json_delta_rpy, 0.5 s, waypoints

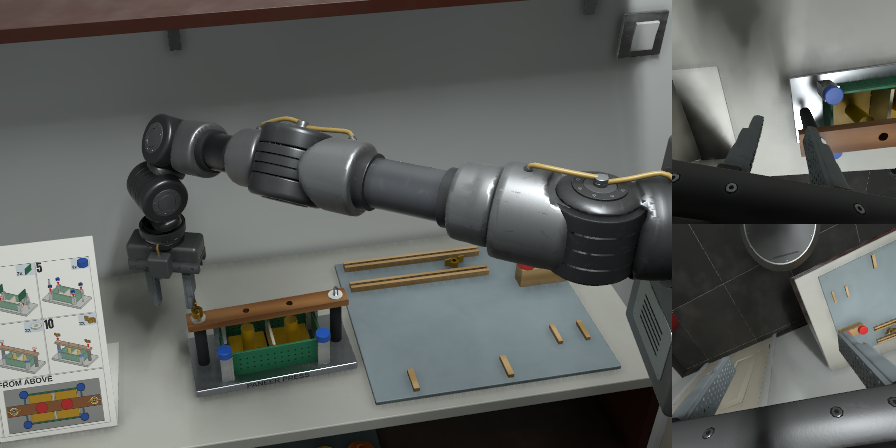R 381 -61 451, 0 0 -100, 0 100 0, 110. L 360 811 136, 0 0 -100, -11 -99 0, 44. Base. Camera -712 527 1066, 81 2 -59, 1 -100 -1

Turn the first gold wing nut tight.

{"right": {"position": {"x": 0.1, "y": -0.7, "z": -0.1}}, "left": {"position": {"x": -17.5, "y": -31.6, "z": -0.5}, "rotation": {"roll": 0.0, "pitch": -0.2, "yaw": 15.0}}}
